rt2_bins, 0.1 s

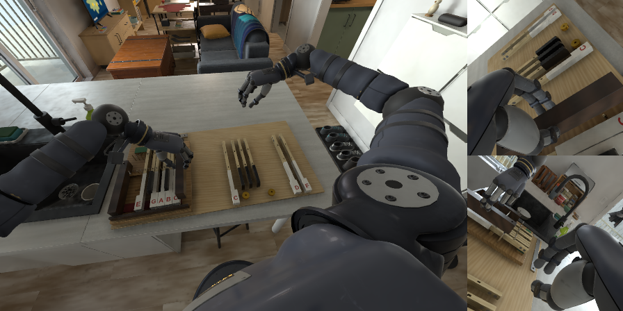R 520 -372 1130, 15 40 -90, 33 84 43, 15, tips 15 32 124, 24 61 126, 6 62 125, -10 40 66, -22 39 60. L 479 -72 1037, -3 -3 -100, 39 92 -4, 20, tips 15 -30 124, 24 -64 125, 7 -65 125, -10 -43 56, -22 -42 51. Base. Camera 113 -42 1498, 51 -34 -79, -55 -83 0

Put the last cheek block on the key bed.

0 128 128 128 128 128 128 216 128 128 128 128 128 128 128 128 128 128 128 128 128 128 128 128 128 127 128 129 128 242 128 128 128 128 128 128 128 128 128 128 128 128 128 128 128 128 128 128
